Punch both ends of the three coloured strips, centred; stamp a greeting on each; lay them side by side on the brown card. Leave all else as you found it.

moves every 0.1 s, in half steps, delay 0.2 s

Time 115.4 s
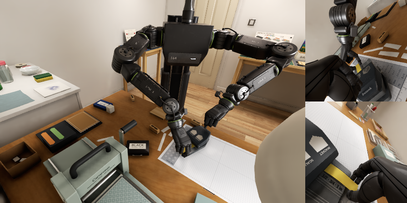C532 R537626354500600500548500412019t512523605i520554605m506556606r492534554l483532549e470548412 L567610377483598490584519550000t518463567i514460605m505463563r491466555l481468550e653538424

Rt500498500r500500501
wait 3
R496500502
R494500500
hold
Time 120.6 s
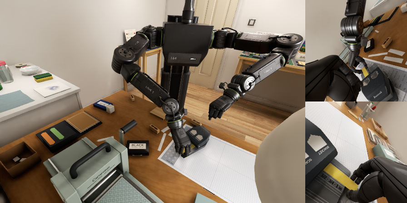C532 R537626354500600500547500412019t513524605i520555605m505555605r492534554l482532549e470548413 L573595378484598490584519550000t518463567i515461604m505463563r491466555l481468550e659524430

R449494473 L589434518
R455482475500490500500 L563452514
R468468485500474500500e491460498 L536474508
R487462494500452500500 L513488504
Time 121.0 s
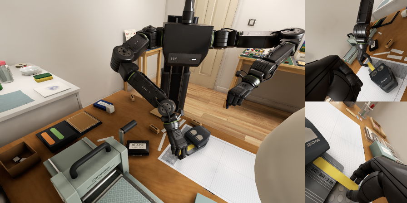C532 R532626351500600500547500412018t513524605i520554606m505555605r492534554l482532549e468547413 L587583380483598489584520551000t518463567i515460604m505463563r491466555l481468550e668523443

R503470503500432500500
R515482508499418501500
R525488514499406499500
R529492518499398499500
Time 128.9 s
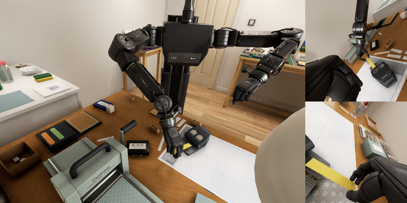C532 R527620348499600500545501411018t512523605i520553605m505555605r492534554l483533549e469535411 L592579381484598490584519551000t518463567i515460605m505463563r491466555l481468550e671523447

R499498501
hold
hold
R500510503500506500500
R502520504500512500500
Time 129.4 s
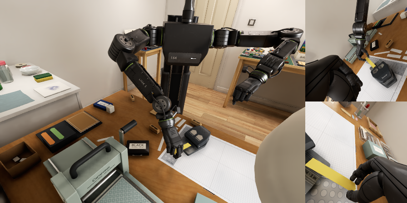C532 R527620348500600500547500412018t512523605i520553605m505555605r492534554l483533549e469535411 L592579381484598490584519551000t518463567i515460605m505463563r491466555l481468550e671523447

R503528506500512500500
R503528506
R502520504500504500500
hold
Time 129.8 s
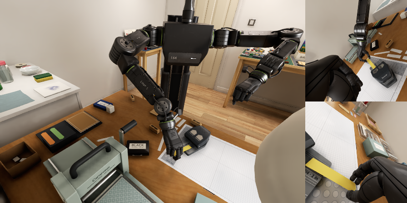C532 R528623348500600500542500409018t512523605i520553605m505555605r492534554l483533549e470538411 L592579381484598490584519551000t518463567i515460605m505463563r491466555l481468550e671523447

R500502503
hold
hold
R507498507 L476510500
R515498511 L450524496
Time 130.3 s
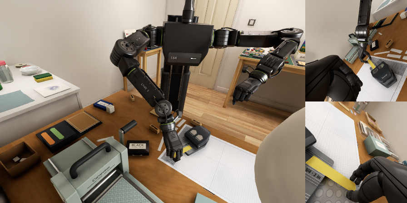C532 R528625348500600500541500409018t512523605i520553605m505555605r492534554l483533549e470540411 L592579381484598490584519551000t518463567i515460605m505463563r491466555l481468550e671523447

R525500517 L422540491
R531502520 L406550488
R534502522 L403562488500500500500
R532502524 L409576491
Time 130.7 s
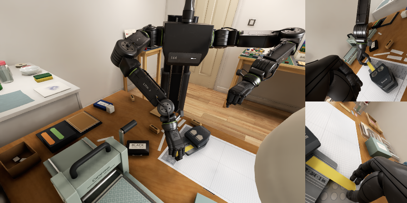C532 R531625350500600500541500409018t512523605i520553605m505555605r492534554l483533549e471541411 L584584380484598490584519551000t518463567i515460605m505463563r491466555l481468550e667523441

R528500520 L429592495
R521500516499498499500 L449602497
R512500511 L472596499
Rm500499500 L487580502
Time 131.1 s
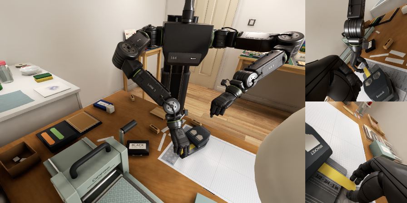C532 R536626353500600500541500409018t512523605i520553605m505555605r492534554l483533549e472542411 L570597378484598491584519551000t518463567i515460605m505463563r491466555l481468550e657527427

R502498504500500500500t501503500i499500500m500499500 L497550503
Rt501500500i500502500m500501500r500500501 L499524504
Rt500498500i500504500m500502500l500499501
Rm500503500
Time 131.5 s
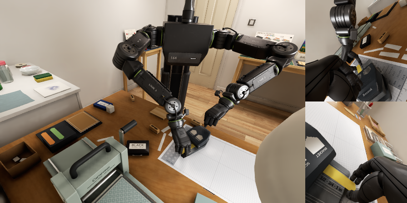C532 R537626354500600500542500409019t512523605i520554606m505555606r492534554l483533549e473543411 L567610377484598490584519551000t518463567i515460605m505463563r491466555l481468550e653538424

Rm500502500l500500501
hold
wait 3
L501512501
L503524503
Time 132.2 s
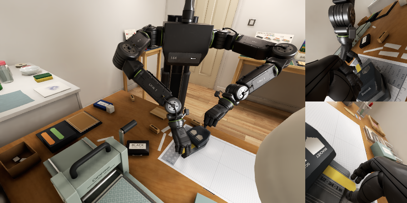C532 R537626354500600500542500409024t512521605i520558605m506558606r492534555l482533550e473543411 L567610378484598490584519551000t518463567i515460605m505463563r491466555l481468550e653539425

L504532504
L503532506
L503534506i500501500
L502536504
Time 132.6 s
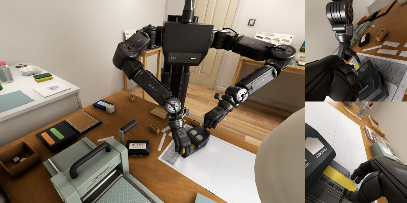C532 R537626354500600500542500409024t512521605i520558605m506558606r492534555l482533550e473543411 L568613378483598490584519551000t518463567i515460604m505463563r491466555l481468550e653541425

L503540506
L504544504i499497501
Li499497501
L504542504
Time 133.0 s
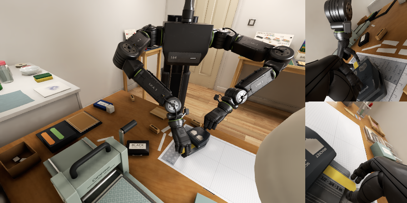C532 R537626355500600500542500409024t512521605i520558605m506558606r492534555l482533550e473543411 L568615378482598489584521551000t518463567i515463604m505463563r491466555l481468550e653543425

Li499496501
hold
Li499496501
L500514503i499493502
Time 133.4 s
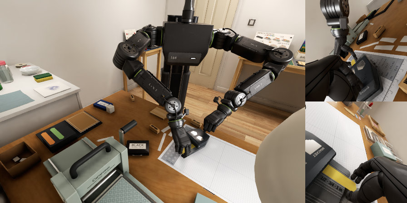C532 R537626354500600500542500409024t512521605i520558605m506558606r492534555l482533550e473543411 L568619378483598490584520551000t518463567i515463603m505463563r491466555l481468550e652545425

R500500500500496500500 L499502501i498492503
R499500501500490500500 L499480501
R499500501500488500500t500505500i500495500m500494500 L496458499i499494502e500460492
Rt501504499i500499499m500499499l500500499 L494442497i499493502e500452492
R499498501t500504500i500498500m500498500l500500499 L494426497
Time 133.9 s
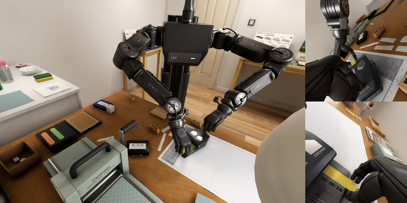C532 R537626354500600500544500410024t512521605i520558605m506558606r492534555l482533550e473543410 L568618378483598490584520551000t518463567i515462604m505463563r491466555l481468550e653544425

Rt500503499i500499500m500498499 L500406500
L520390505i500501500
Rt500503499r500500499 L553392513i500502500
R490498496 L583402515e560436568
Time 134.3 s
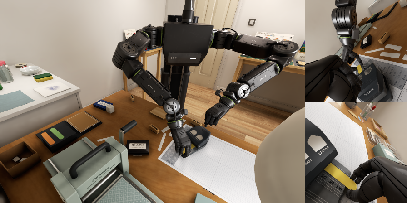C532 R537626354500600500547500412019t512524605i520555605m506556606r492534555l482533550e473542410 L567606377484598490584519551000t518463567i514458605m505463563r491466555l481468550e654535425

R472498486 L603410517
R458494475e496482499 L602422519
R449484473l500500499e489474501 L589434518
R449464479 L563452514
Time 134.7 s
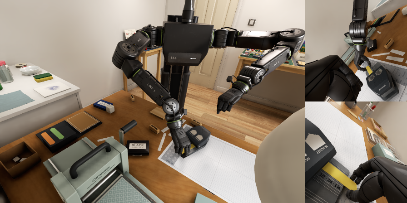C532 R536626353500600500547500412019t512524605i520555606m506556605r492534554l482533549e472542411 L579589379484598490584519551000t518463567i515461604m505463563r491466555l481468550e663523435

R453434490500502500500
R448422515500510500500 L513488504
R433430550500520500500
R416446578500528500500
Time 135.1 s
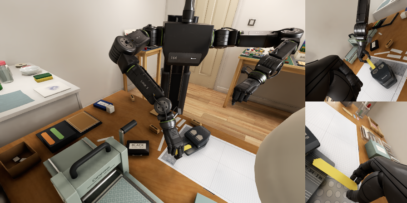C532 R528621349500600500547500412019t512524605i520555606m506556605r492534554l482533549e469536411 L591580381483598490584519551000t518463567i515461604m505463563r491466555l481468550e670523446

R406456596500534500500e393478571
R402460600500536500500e395480581
R401462602501536499500e405484587
R400464599503536500500 Le497504494
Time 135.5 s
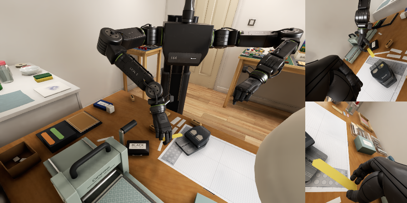C532 R515610359500600499534499406019t512524605i520555606m506556605r492534554l482533549e453530420 L592579381484598490584519551000t518463567i515461604m505463563r491466555l481468550e671523447

R396468597503536500500e412496607
R391466591501536501500
R386474585501536501500
R378476576501536501500
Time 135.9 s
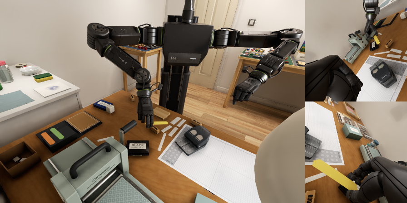C532 R498604375500600499514499401019t512524605i520555606m506556605r492534554l482533549e437527436 L592579381484598490584519551000t518463567i515461604m505463563r491466555l481468550e671524447

R372480568501538501500
R369484559501538501500
R367486549501536501500
R362490540501536501500
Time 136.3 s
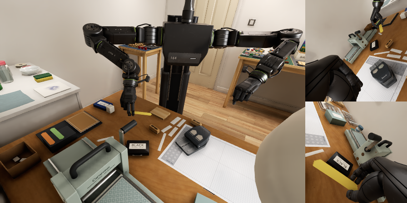C532 R478600388500600499493500400019t512524605i520555606m506556605r492534554l482533549e425530458 L592579381484598490584519551000t518463567i515461604m505463563r491466555l481468550e671524447

R357494530500534500500
R357498522500534500500
R356500516500532500500
R358500512501532501500
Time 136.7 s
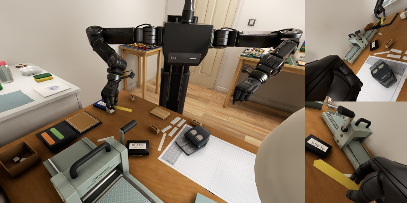C532 R455598395500600500472500404019t512524605i520555606m506556605r492534554l482533549e421534479 L592579381484598490584519551000t518463567i515461604m505463563r491466555l481468550e671524447

R356500510500532503500
R356500510500532503500
R356502510500532503500e502504513
R367500510500530503500e502508504
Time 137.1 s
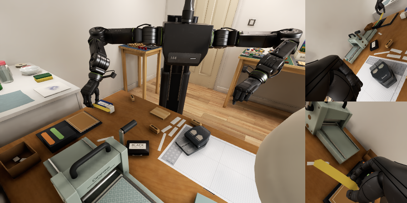C532 R431598397501600500455501411019t512524605i520555606m506556605r492534554l482533549e421536489 L592579381484598490584519551000t518463567i515461604m505463563r491466555l481468550e671524447

R387500506499526501500
R420500506499518501500
R455498502
R485498502
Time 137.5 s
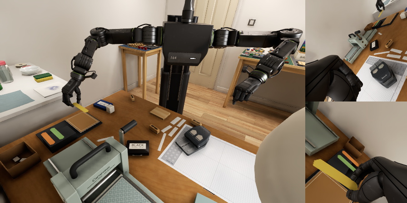C532 R408598399501600500440501420019t512524605i520555606m506556605r492534554l482533549e421537491 L592579381484598490584519551000t518463567i515461604m505463563r491466555l481468550e671524446

hold
hold
hold
hold
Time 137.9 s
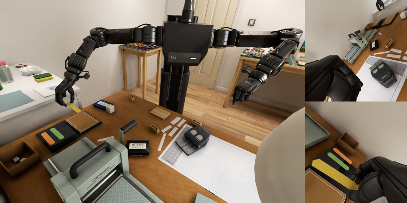C532 R402598399500600500437500423019t512524605i520555606m506556605r492534554l482533548e421537491 L592579381484598490584519551000t518463567i515461604m505463563r491466555l481468550e671524446

hold
R504498501 L504500501
hold
hold
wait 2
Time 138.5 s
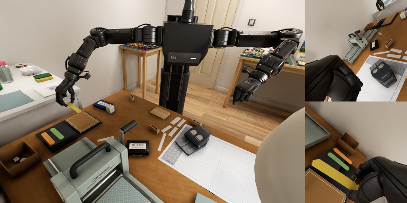C532 R403598399500600500437500423019t512524605i520555606m506556605r492534554l482533549e421537491 L592580381484598490584519551000t518463567i515461604m505463563r491466555l481468550e671524447

R488520481500502500500
R475544459
R460568437500504500500
R457580429
R464576441
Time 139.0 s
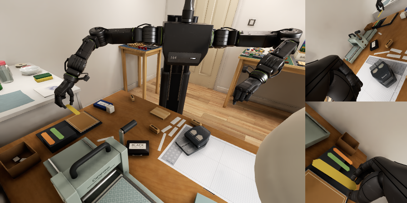C532 R401601396500600500436500423019t512524605i520555606m506556605r492534554l482533548e421536487 L592579381484598490584519551000t518463567i515461604m505463563r491466555l481468550e671524447

R477564463499502501500e513506420
R489552482e512516451
R497544494
R500530500
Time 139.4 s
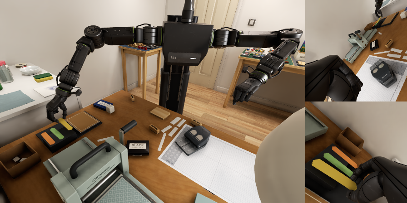C532 R395614386501600500435501424019t512524605i520555606m506556605r492534554l482533548e422534469 L592580381484598490584519551000t518463567i515461604m505463563r491466555l481468550e671524447

hold
Rt500502500m500499500l500500501
Rt500499500i500501500m500501500r500500501
R501498501t500497500i500503500m500502500l500500501
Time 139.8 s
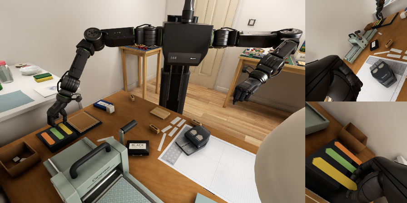C532 R394621385500600500435500424019t512524605i520555606m506556605r492534554l482533548e423536465 L592580381484598490584519551000t518463567i515461604m505463563r491466555l481468550e671524447

hold
hold
R501494501
R501478501
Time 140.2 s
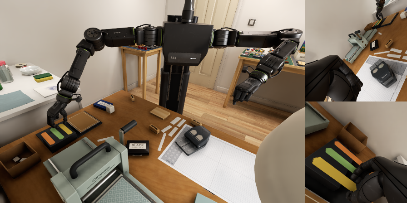C532 R394621385500600500435500424023t512521605i520558606m506558605r492534555l482533550e423536465 L592580381484598490584519551000t518463567i515461604m505463563r491466555l481468550e671524447

R500458506t500498500i500502500m500502500
R495436514t500493500i500507500m500507500
R490424523t500487500i500512500m500512500
R489426527t500484500i500516500m500516500
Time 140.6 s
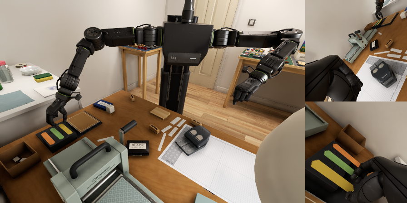C532 R394617385500600500435500424026t512520605i520559606m506559605r492534555l482533550e422536466 L592580381484598490584519551000t518463567i515461604m505463563r491466555l481468550e671524447

R490438526t500482500i500517500m500517500
R494462519t500482499i500517499m500518500
hold
hold
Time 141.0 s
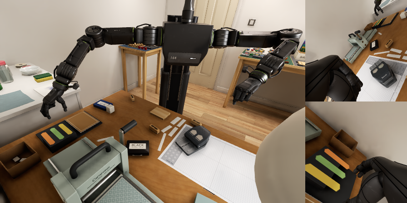C532 R392605389500600500435500424066t512500605i520579606m506578606r492534555l482533550e421534475 L592579381484598490584519551000t518463567i515461604m505463563r491466555l481468550e671524447

hold
hold
R528494499500492500500 L477508498506482503500
R556492497499484499500 L454518494513464504500
R583490491497476497500 L427530488519446506500
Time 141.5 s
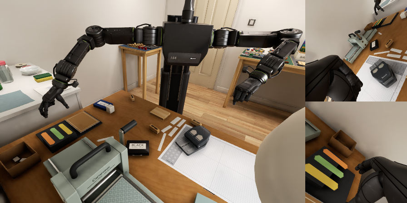C532 R392604389500600500435500424081t512491604i520587605m506588606r492534555l482533550e421534477 L592580381484598490584519551000t518463567i515461604m505463563r491466555l481468550e671524447

R593490489497474494500 L413534486519438509500
R601488489497470494500 L401538484518428513500
R613488488497466494500 L389542480518418519500
R624486488497462494500 L380544478518408525500
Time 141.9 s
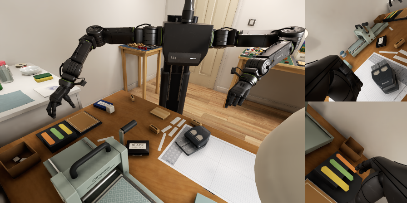C532 R403603388501600499444500417081t512491604i520587605m506588606r492534555l482533550e421534479 L582584379484599495568515572000t518463567i515461604m505463563r491466555l481468550e665522438

R632486485497462492500 L373548477517404529500e383588403
R635486484497462492500 L380546481511410529500e374584416
R635486484498460490500 L400538485507424525500
R634484486498460490500 L429526492504444520500
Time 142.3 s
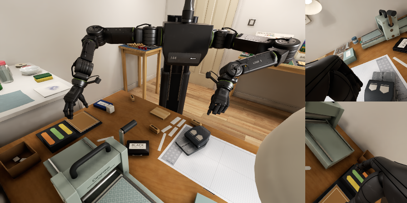C532 R422601386504600498461500408081t512491604i520587605m506588606r492534555l482533550e421533480 L562592376475597497524510597000t518463567i515461604m505463563r491466555l481468550e650534422

R637484486500460492500 L462514498
R637484486500460492500
R637486486500460492500
R635486484500460492500e511492437 Le499500499
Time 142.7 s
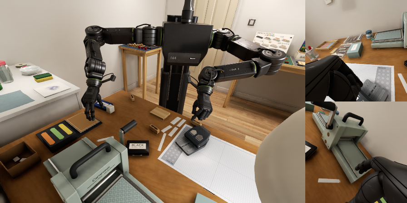C532 R445599383510600498483500401081t512491604i520587605m506588606r492534555l482533550e421533475 L548597373465593489487506599000t518463567i515461604m505463563r491466555l481468550e634544413

R634486483500462492500e513488428
R625486486500464492500
R607488489501468493500
R582490493501476496500
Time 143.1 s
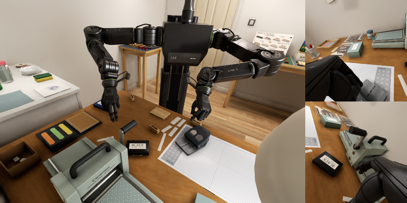C532 R468597380514599501506500400081t512491604i520587605m506588606r492534555l482533550e423532465 L547597373465593489486507599000t518463567i515461604m505463563r491466555l481468550e633544413

R548494497500486497500
R521496500
hold
hold
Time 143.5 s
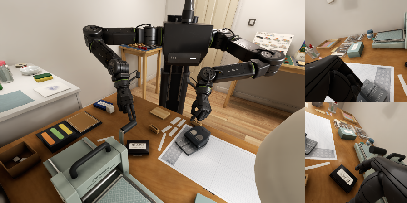C532 R483595378516599504521500402081t512491604i520587605m506588606r492534555l482533550e425531456 L547597373465593489486507599000t518463567i515461604m505463563r491466555l481468550e633544413

hold
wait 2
Lt500500501i500497501
Lt499500509i499487503m500500506
Lt497511528i499472504m499492525
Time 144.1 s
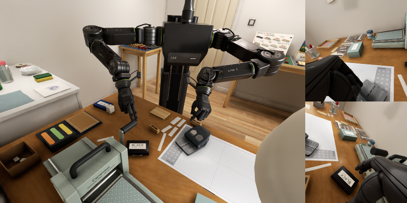C532 R483595378517598504522500402081t512491604i520587605m506588606r492534555l482533550e425531456 L547597373465593489486507599000t518463567i515461604m505463563r491466555l481468550e633544413

Lt496534535i502462502m499468539
Lt496543525i505462498m500450533l501500500
Lt498535508i504477496m501458515
Lt499519499i504488497m501476502
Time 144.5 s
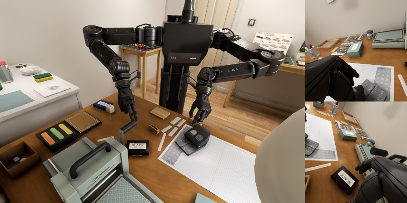C532 R483595378517598504522500402081t512491604i520587605m506588606r492534555l482533550e425531456 L547597373465593489486507599034t514483602i515428608m504445598r491466555l481468550e633544413

hold
hold
hold
B499500498
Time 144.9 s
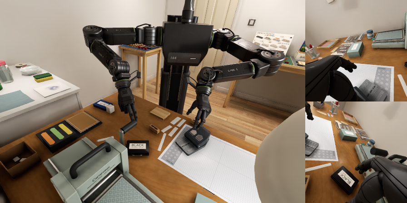C532 R483595378517598504522500402081t512491604i520587605m506588606r492534555l482533550e425531456 L547597373465593489486507599081t513510603i520411604m505411605r491466555l482468550e633544413

B497498491
B493496479
B488494466
B484492454
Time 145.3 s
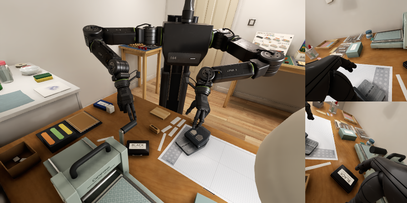C532 R481595380517598504521500402081t512491604i520587605m506588606r492534555l482533550e425531458 L545597373465593490488506599081t513510603i520411604m505411605r491466555l482468550e632544413

B480490443
B477489434
B474489427
B473488423
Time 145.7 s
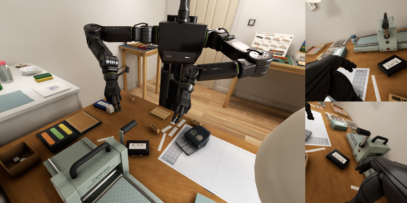C532 R458595401517598501504500400081t512491604i520587605m506588606r492534555l482533550e415531489 L520597385464593495504507600081t513510603i520411604m505411605r491466555l482468550e612544409

B472487420
B471487419
B471487420
B473488424
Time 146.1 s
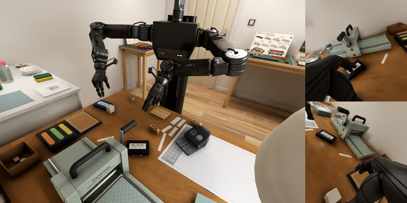C532 R437595432517598497484500401081t512491604i520587605m506588606r492534555l482533550e412531520 L494597403463593503524507597081t513510603i520411604m505411605r491466555l482468550e593544408

B476489431
B479490439
B482491448
B486493459
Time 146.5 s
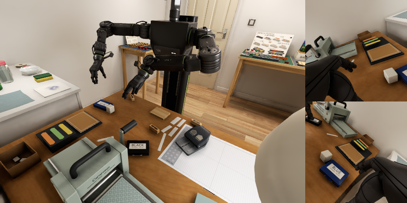C532 R420595468516598493464500407081t512491604i520587605m506588606r492534555l482533550e415531561 L471597428465593510543507590081t513510603i520411604m505411605r491466555l482468550e567544412

B490495471
B494498484
hold
hold
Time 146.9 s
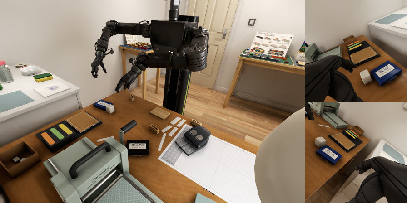C532 R415595488516598492454500411081t512491604i520587605m506588606r492534555l482533550e420531583 L461597443466593514553507585081t513510603i520411604m505411605r491466555l482468550e553544417

hold
hold
L502498504
hold
